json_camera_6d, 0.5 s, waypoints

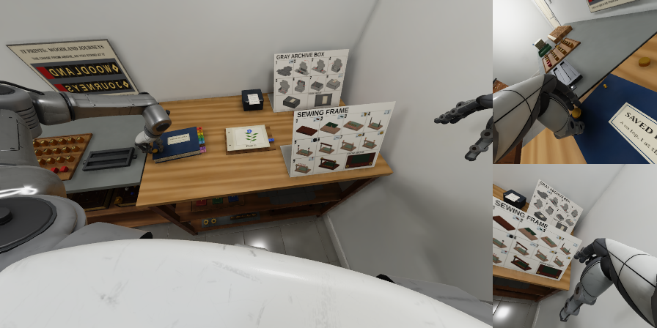R 529 -71 415, 0 54 84, 16 -83 53, 104, tips 9 -10 133, 25 112 135, 7 113 135, -11 113 131. L -435 -68 788, 0 54 84, 100 -1 0, 33, tips 15 -26 134, 26 -75 136, 7 -75 135, -11 -44 71. Base. Head 9 57. Camera 1565, 0 -54 -84
{"right": {"position": [0.529, -0.071, 0.415], "rotation": [-0.987, -0.136, 0.085, 0.160, -0.830, 0.534], "gripper": 0.104, "thumb": [0.009, -0.010, 0.133], "index": [0.025, 0.112, 0.135], "middle": [0.007, 0.113, 0.135], "ring": [-0.011, 0.113, 0.131]}, "left": {"position": [-0.435, -0.068, 0.788], "rotation": [-0.007, -0.843, 0.538, 1.000, -0.006, 0.003], "gripper": 0.033, "thumb": [0.015, -0.026, 0.134], "index": [0.026, -0.075, 0.136], "middle": [0.007, -0.075, 0.135], "ring": [-0.011, -0.044, 0.071]}, "base": [0.000, 0.000, 0.000], "head": [0.161, 1.000]}

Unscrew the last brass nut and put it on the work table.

{"right": {"position": [0.528, -0.071, 0.415], "rotation": [-0.987, -0.135, 0.086, 0.160, -0.831, 0.533], "gripper": 0.104, "thumb": [0.009, -0.010, 0.133], "index": [0.025, 0.112, 0.135], "middle": [0.007, 0.113, 0.135], "ring": [-0.011, 0.113, 0.131]}, "left": {"position": [-0.435, -0.065, 0.791], "rotation": [0.349, -0.793, 0.499, 0.937, 0.296, -0.185], "gripper": 0.033, "thumb": [0.014, -0.025, 0.134], "index": [0.026, -0.075, 0.136], "middle": [0.007, -0.076, 0.136], "ring": [-0.011, -0.044, 0.071]}, "base": [0.000, 0.000, 0.000], "head": [0.160, 1.000]}
